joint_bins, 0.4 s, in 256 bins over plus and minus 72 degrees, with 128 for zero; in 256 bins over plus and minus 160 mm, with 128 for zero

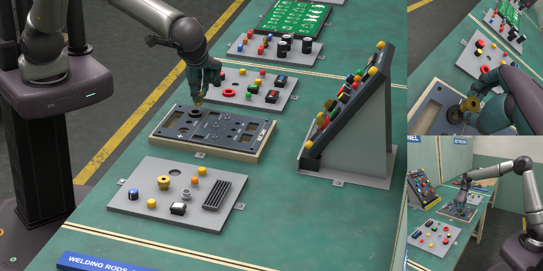R joints -1 35 27 81 21 76 -109, 467 247 81, 0 0 -100, -60 80 0, 20, tips 15 28 124, 24 64 125, 6 63 125, -10 42 56, -22 41 51. Torso joints 520. Base. Camera 1744 -600 870, -71 48 -51, 56 83 0

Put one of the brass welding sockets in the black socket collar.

129 129 128 128 127 127 126 13 128 128 128 128 128 128 128 128 128 128 128 128 128 128 128 128 128 128 128
